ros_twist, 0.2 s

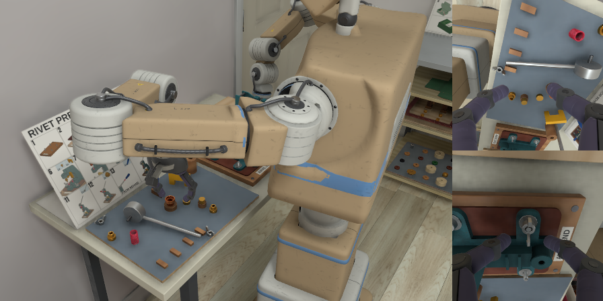R 300 -239 55, -2 23 -97, -98 16 6, 39, tips 0 -29 145, 0 28 146. L 321 201 166, 3 -17 -98, 98 18 0, 46, tips 0 32 146, 0 -31 146. Base. Camera -170 881 853, 38 -74 -56, -89 -46 0

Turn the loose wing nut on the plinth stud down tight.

right_twist: {linear: {x: 0.000, y: 0.000, z: 0.000}, angular: {x: 0.00, y: 0.00, z: 0.00}}
right_gripper: {position: 0.044}
right_thumb: {thumb_x: 0.000, thumb_y: 0.000, thumb_z: 0.000}
right_index: {index_x: 0.000, index_y: -0.009, index_z: 0.001}
left_twist: {linear: {x: 0.000, y: 0.000, z: 0.000}, angular: {x: 0.00, y: 0.00, z: 0.00}}
left_gripper: {position: 0.047}
left_thumb: {thumb_x: 0.000, thumb_y: 0.000, thumb_z: 0.000}
left_index: {index_x: 0.000, index_y: 0.000, index_z: 0.000}
cmd_vel: {linear: {x: 0.000, y: 0.000}, angular: {z: 0.00}}
